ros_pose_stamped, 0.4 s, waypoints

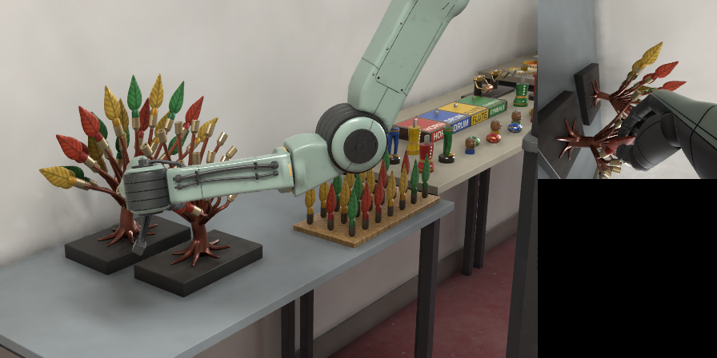R 570 132 197, -8 -88 -48, 97 -19 17, 10, tips 19 39 148, 31 68 149, 8 70 149, -13 51 68. Camera -335 1429 780, 45 -83 -33, -88 -47 -1
pose: {position: {x: 0.5704, y: 0.1323, z: 0.1968}, orientation: {x: 0.689, y: 0.513, z: -0.344, w: 0.379}}
gripper: {position: 0.0104}
thumb: {thumb_x: 0.0192, thumb_y: 0.0395, thumb_z: 0.1483}
index: {index_x: 0.0305, index_y: 0.0681, index_z: 0.1494}
middle: {middle_x: 0.0080, middle_y: 0.0699, middle_z: 0.1494}
ring: {ring_x: -0.0132, ring_y: 0.0513, ring_z: 0.0679}

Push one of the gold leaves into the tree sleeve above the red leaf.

pose: {position: {x: 0.5739, y: 0.1498, z: 0.2167}, orientation: {x: 0.699, y: 0.506, z: -0.340, w: 0.375}}
gripper: {position: 0.0272}
thumb: {thumb_x: 0.0192, thumb_y: 0.0322, thumb_z: 0.1483}
index: {index_x: 0.0305, index_y: 0.0791, index_z: 0.1493}
middle: {middle_x: 0.0080, middle_y: 0.0791, middle_z: 0.1496}
ring: {ring_x: -0.0132, ring_y: 0.0492, ring_z: 0.0776}
